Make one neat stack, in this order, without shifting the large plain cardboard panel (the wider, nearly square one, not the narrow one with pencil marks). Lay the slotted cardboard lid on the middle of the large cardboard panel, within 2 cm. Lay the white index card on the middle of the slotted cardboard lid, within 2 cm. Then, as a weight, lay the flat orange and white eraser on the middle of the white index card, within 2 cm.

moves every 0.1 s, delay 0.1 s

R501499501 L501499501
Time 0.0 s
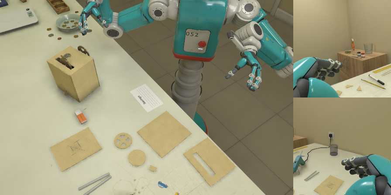C550 R459614414545558432426481435064t510492581i514569582m503570583r492570580l481569568e466646467 L560618360441553439453539580063t510508581i514431582m503430583r492430580l481431568e615638401

Rm500499500
Ri499500500m500487499r500493501l500499501
Ri497500500m500471490r500472496l501484505 L501500501
Ri496500500m501463475r501460481l504464497
Rm501472471r502465465l505459479
Rr502482467l504472470
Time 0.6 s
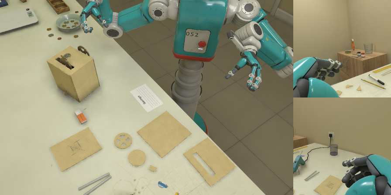C550 R459613414545558432426481435051t510492581i511569582m503536567r492536571l484543571e465646467 L560618360441553439453539580063t510508581i514431582m503430583r492430580l481431568e615638401

Rr501496480l501492475
Rm501499495l500500487
Rm501500496l500500497
R501500501l500500499
R500501499500500498500l500500499
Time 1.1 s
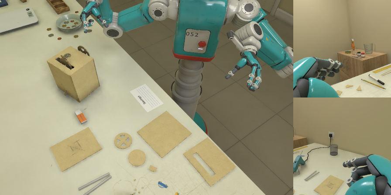C550 R459613414545558432426481435047t510492581i510569582m504529550r494527544l486525541e465646467 L560618360441553439453539580063t510508581i514431582m503430583r492430580l481431568e615638401

R499504496500500495500
R498507492500501491500e502505493
R497511487501501488500e503508489
R497514482501500485500e504509486
R499518477502500482500e505510484
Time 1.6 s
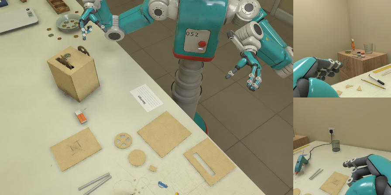C550 R458617409553552432424493435047t510492581i510569582m504529549r494527544l486526540e466648465 L560618360441553439453539580063t510508581i514431582m503430583r492430580l481431568e615638401

R501521472503500479500e506511481
R505525467504499478500e507511478
R511527461506498478500e508510474
R519528455508497478500e510509470
R527528451510496479500e512507466
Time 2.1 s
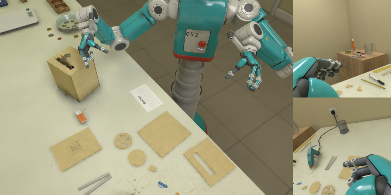C550 R461630392570533437429526435047t510492581i510569582m504529549r494527544l486526540e470654455 L560618360441553439453539580063t510508581i514431582m503430583r492430580l481431568e615638401

R537527448512494481500e514504464
R547525447513493484500e516501462
R556523449514492488500e518498460
R564520452515492493500e520494460
R570517456515492498500e521490460
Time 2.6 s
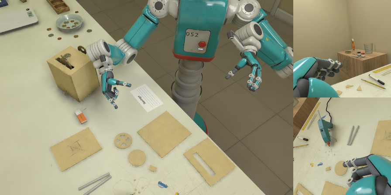C550 R484643365585523453449560438047t510492581i510569582m504529549r494527544l486526540e477656436 L560618360441553439453539580063t510508581i514431582m503430583r492430580l481431568e615638401

R573514463514492503500e522486461
R572512470512492509500e523483464
R567511476509494513500e524479467
R561509482506496517500e525477470
R553508486503497520500e525476474
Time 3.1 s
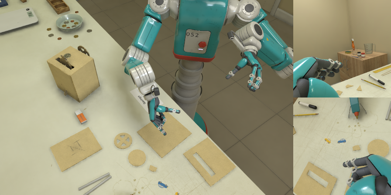C550 R520651348585543470448566445047t510492581i510569582m504529549r494527544l486526540e489648417 L561618360441553439453539580063t510508581i514431582m503430583r492430580l481431568e615638401

R544506489500499522500e524475477
R534504491497500523500e522475481
R525502492494501523500e521476484
R518499492492502522500e520478488
R512496492491502520500e519480490
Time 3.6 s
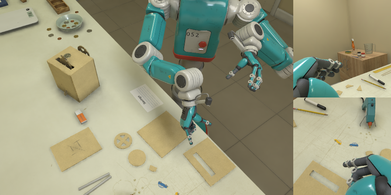C550 R539654341562571468427538443047t510492581i510569582m504529549r494527544l486526540e500636407 L561618360441553439453539580063t510508581i514431582m503430583r492430580l481431568e615638401

R507493492491502518500e517482493
R503492493491502516500e514485495
R501492494491502513500e512487496
R500493496492501510500e509491497
R499493498494501507500e507494498
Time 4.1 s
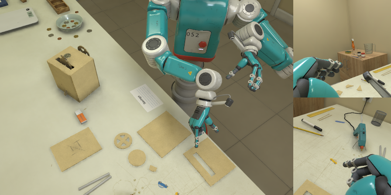C550 R542651336538580454418506443047t510492581i510569582m504529549r494527544l486526540e507628403 L561618360441553439453539580063t510508581i514431582m503430583r492430580l481431568e615638401

R499496499497501504500
R499498501
hold
hold
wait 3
R499499504
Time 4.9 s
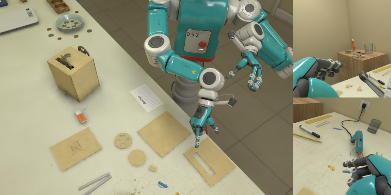C550 R541650335534580450417500444047t510492581i510569582m504529549r494527544l486526540e509626403 L561618360441553439453539580063t510508581i514431582m503430583r492430580l481431568e615638401

hold
hold
hold
R499501502 L499501501e497506500
R499507502e504520501 L499507501e490521499
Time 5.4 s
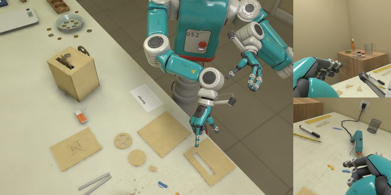C550 R541650336534580450418500443047t510492581i510569582m504529549r494527544l486526540e508626403 L561618360441553439453539580063t510508581i514431582m503430583r492430580l481431568e615638401

R499516502e507537501 L499516501e483537498
R499524501e509545502 L499524501e480545499
R499528501500500500500e510545503 L500528501e480547502
R499527502e510542503 L500526501e481543502
R499523502e509537502 L499523502e482538500
